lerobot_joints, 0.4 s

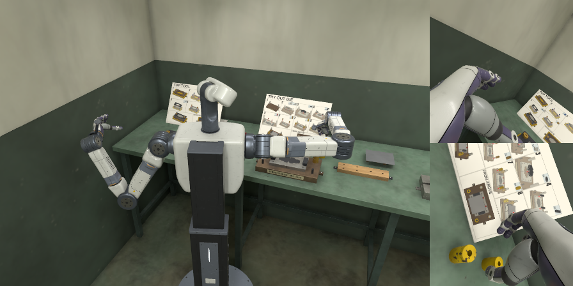R joints 59 88 -62 85 90 -41 -27, 548 -606 145, 18 -27 -95, 94 32 9, 57, tips 15 10 124, 23 83 126, 7 83 125, -10 40 66, -21 39 59. L joints -5 29 95 131 90 -88 49, 269 519 355, 84 -49 -23, -54 -79 -28, 96, tips 15 12 123, 21 -106 124, 4 -106 125, -13 -107 122, -28 -104 102. Torso joints 699. Base. Camera -1170 -144 1075, 86 9 -50, 9 -100 -3
{"right_j1.pos": 58.7, "right_j2.pos": 88.1, "right_j3.pos": -61.7, "right_j4.pos": 85.5, "right_j5.pos": 90.0, "right_j6.pos": -41.5, "right_j7.pos": -27.2, "right_grip.pos": 60, "right_thumb_x.pos": 15.0, "right_thumb_y.pos": 10.5, "right_thumb_z.pos": 124.2, "right_index_x.pos": 23.3, "right_index_y.pos": 82.8, "right_index_z.pos": 125.5, "right_middle_x.pos": 6.7, "right_middle_y.pos": 83.1, "right_middle_z.pos": 125.0, "right_ring_x.pos": -10.1, "right_ring_y.pos": 40.4, "right_ring_z.pos": 66.0, "right_little_x.pos": -21.2, "right_little_y.pos": 39.3, "right_little_z.pos": 59.5, "left_j1.pos": -5.2, "left_j2.pos": 29.3, "left_j3.pos": 94.7, "left_j4.pos": 130.5, "left_j5.pos": 90.0, "left_j6.pos": -88.1, "left_j7.pos": 48.8, "left_grip.pos": 100, "left_thumb_x.pos": 15.0, "left_thumb_y.pos": 12.0, "left_thumb_z.pos": 123.1, "left_index_x.pos": 21.1, "left_index_y.pos": -105.6, "left_index_z.pos": 124.2, "left_middle_x.pos": 4.0, "left_middle_y.pos": -106.2, "left_middle_z.pos": 125.3, "left_ring_x.pos": -12.6, "left_ring_y.pos": -106.9, "left_ring_z.pos": 121.5, "left_little_x.pos": -28.2, "left_little_y.pos": -104.4, "left_little_z.pos": 102.2, "t1.pos": 698.7, "forward.pos": 0.0, "left.pos": 0.0, "turn_left.pos": 0.0}

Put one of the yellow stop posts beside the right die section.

{"right_j1.pos": 53.7, "right_j2.pos": 85.6, "right_j3.pos": -64.5, "right_j4.pos": 82.0, "right_j5.pos": 93.0, "right_j6.pos": -34.0, "right_j7.pos": -34.4, "right_grip.pos": 60, "right_thumb_x.pos": 15.1, "right_thumb_y.pos": 10.2, "right_thumb_z.pos": 124.2, "right_index_x.pos": 23.3, "right_index_y.pos": 83.0, "right_index_z.pos": 125.5, "right_middle_x.pos": 6.6, "right_middle_y.pos": 83.3, "right_middle_z.pos": 125.1, "right_ring_x.pos": -10.1, "right_ring_y.pos": 40.4, "right_ring_z.pos": 65.8, "right_little_x.pos": -20.9, "right_little_y.pos": 39.3, "right_little_z.pos": 59.7, "left_j1.pos": -5.2, "left_j2.pos": 29.3, "left_j3.pos": 94.8, "left_j4.pos": 130.5, "left_j5.pos": 90.0, "left_j6.pos": -88.1, "left_j7.pos": 48.7, "left_grip.pos": 100, "left_thumb_x.pos": 15.0, "left_thumb_y.pos": 12.0, "left_thumb_z.pos": 123.1, "left_index_x.pos": 21.1, "left_index_y.pos": -105.6, "left_index_z.pos": 124.2, "left_middle_x.pos": 4.0, "left_middle_y.pos": -106.2, "left_middle_z.pos": 125.3, "left_ring_x.pos": -12.6, "left_ring_y.pos": -106.9, "left_ring_z.pos": 121.5, "left_little_x.pos": -28.2, "left_little_y.pos": -104.4, "left_little_z.pos": 102.2, "t1.pos": 698.8, "forward.pos": 0.0, "left.pos": 0.0, "turn_left.pos": 0.0}
